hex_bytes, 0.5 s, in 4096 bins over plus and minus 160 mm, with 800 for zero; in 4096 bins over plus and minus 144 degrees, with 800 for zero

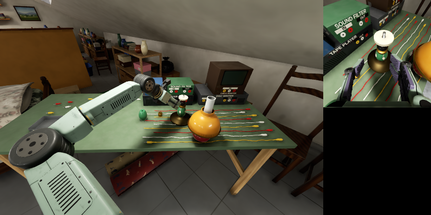R 60 377 581, 54 69 48, 66 1 -75, 68. Base. Camera 1309, 0 58 82, 100 0 0

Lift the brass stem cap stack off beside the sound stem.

8B689A9A57E185D81F6F8800800800
